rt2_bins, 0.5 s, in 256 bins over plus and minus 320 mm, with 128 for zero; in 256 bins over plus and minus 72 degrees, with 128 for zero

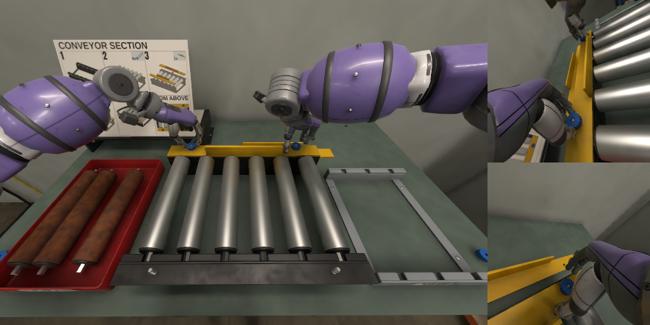R 575 -164 113, 1 -3 -100, 57 -82 3, 64, tips 15 7 124, 23 86 125, 6 86 126, -10 41 65. L 577 168 113, 1 -1 -100, -48 88 -1, 15, tips 12 -32 123, 24 -65 125, 6 -58 123, -11 -43 56. Base. Head 0 47. Camera 186 0 446, 68 0 -73, 0 -100 0

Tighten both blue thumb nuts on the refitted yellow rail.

0 130 129 128 126 126 196 86 128 128 128 128 128 128 128 128 128 128 128 128 128 128 128 128 128 128 255 128 128 128 128 129 127 128 128 128 128 128 128 128 128 128 128 128
